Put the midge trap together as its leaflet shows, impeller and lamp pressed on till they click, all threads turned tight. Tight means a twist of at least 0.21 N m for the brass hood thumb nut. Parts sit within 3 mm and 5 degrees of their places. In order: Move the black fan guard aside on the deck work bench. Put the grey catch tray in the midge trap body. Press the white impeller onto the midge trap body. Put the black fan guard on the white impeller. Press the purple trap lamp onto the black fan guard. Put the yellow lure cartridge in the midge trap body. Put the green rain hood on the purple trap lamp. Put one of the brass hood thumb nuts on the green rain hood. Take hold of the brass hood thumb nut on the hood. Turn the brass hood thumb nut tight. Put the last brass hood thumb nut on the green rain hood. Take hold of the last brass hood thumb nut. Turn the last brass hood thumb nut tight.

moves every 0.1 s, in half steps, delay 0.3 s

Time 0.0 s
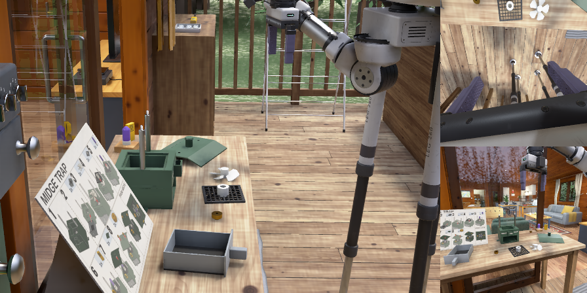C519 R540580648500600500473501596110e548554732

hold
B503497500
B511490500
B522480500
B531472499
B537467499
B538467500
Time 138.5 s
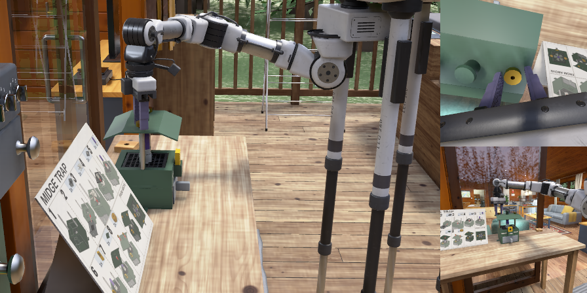C519 R453620620499600500559501420037e494572700

R500500500500382500500
R500502500500380500500
R500500500500380500500
R500500500500382500500
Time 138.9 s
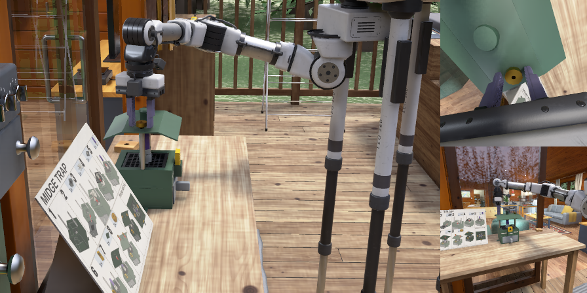C519 R453620620500600500600500496037e493575700

R500500500500382500500
R500500500500380500500
R500500500500380500500
R500500500500382500500
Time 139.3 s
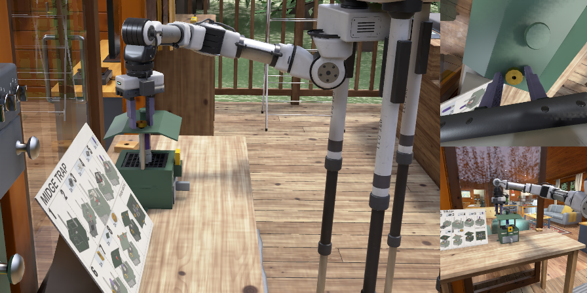C519 R453620620501600500556500583037e492578700

R500500500500390500463
R500500500500432500500
R500500500500486500500
R500500500500550500500
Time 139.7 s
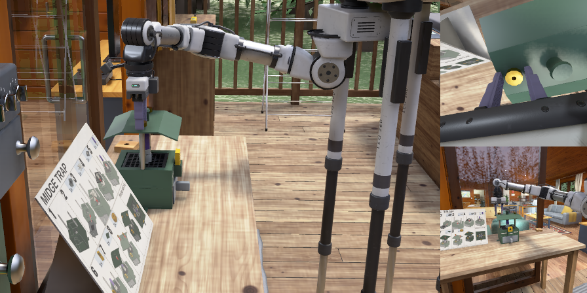C519 R453620620501600500482500598037e492579699

R500500500500596500500
R501500498500616500500
R501500498500618500500
R501500498500618500500
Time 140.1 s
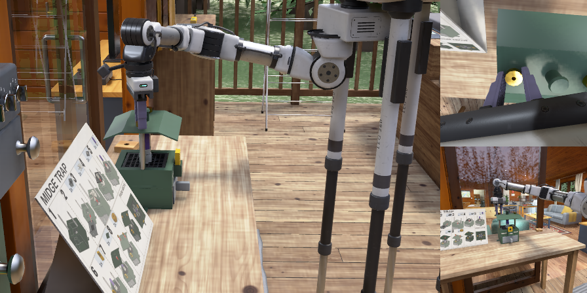C519 R453620620501600500500500600025e492579700

R499500498500620500500e502494501
R499500498500620500500
R499502496500620500500
R499502496500618500500
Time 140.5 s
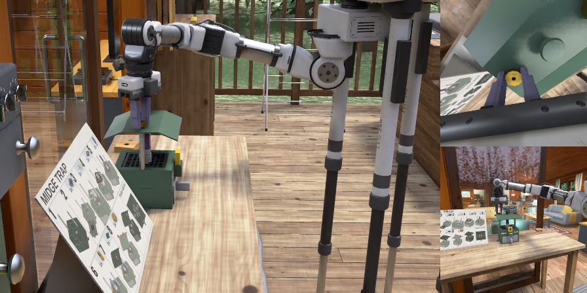C519 R453620621500600500578500562025e493577700

R499502496500618500500
R499502496500620500500
R499502496498620501500
R496502495498620501500
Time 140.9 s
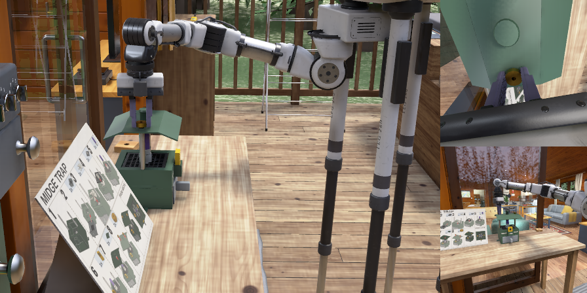C519 R453620621500600500599500489025e493574700

R497502497498620501500e501492498
R497502497498618501500
R497502497500618500500
R497502497500620500500
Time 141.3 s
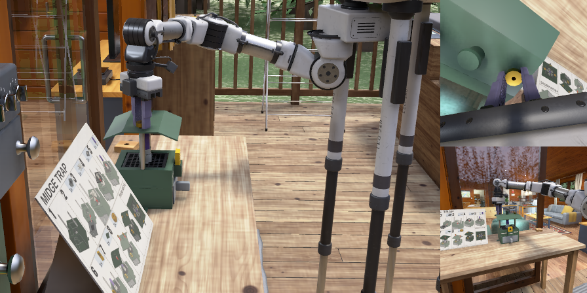C519 R454620621500600500543501410025e494571700

R497502497500620500500
R497502497500620500500
R498502499500620500500
R498502499500618500500
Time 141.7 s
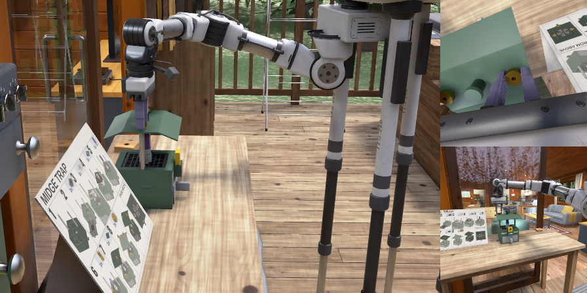C519 R454620620500600501467501406025e495568700

R498502499500610500500
R498502499500570500500
R499502498500526500500
hold
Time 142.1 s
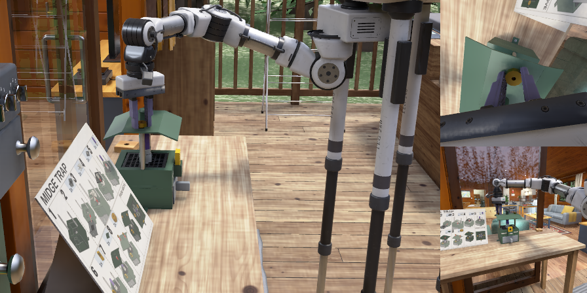C519 R453620620500600501403501475025e497564699

hold
R499502498500496500512
R499502498500486500500
R500502500500446500500
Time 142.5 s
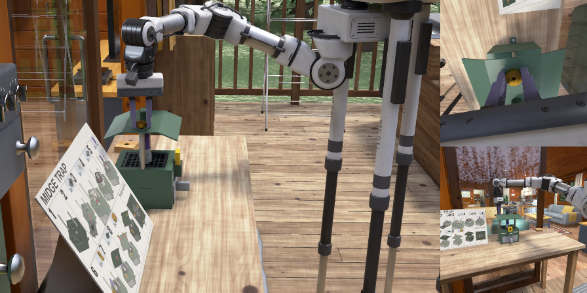C519 R453620620500600501401501487025e497563699

R498502501500404500500
R498502499500384500500
R500500500500380500500
R500498500500380500500
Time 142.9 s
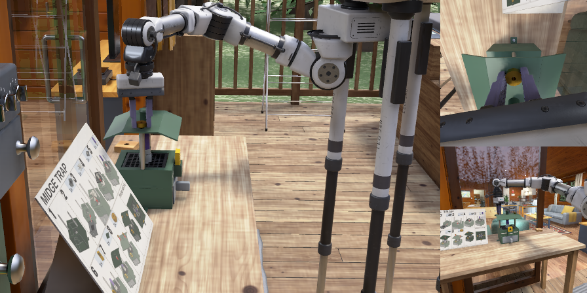C519 R453620620500600501408501460028e496565699

R500500500500380500500
R500502500498380501500
R500500500498382501500
R499500502501382502500
